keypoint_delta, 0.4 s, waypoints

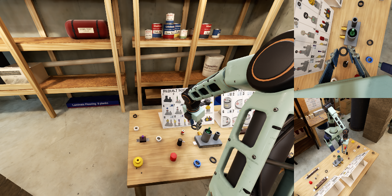R 295 534 503, 34 92 21, 52 1 -86, 36. Base. Camera 697, 0 56 83, 100 0 0

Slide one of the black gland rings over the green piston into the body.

R535469484527499463488498520 B500500500
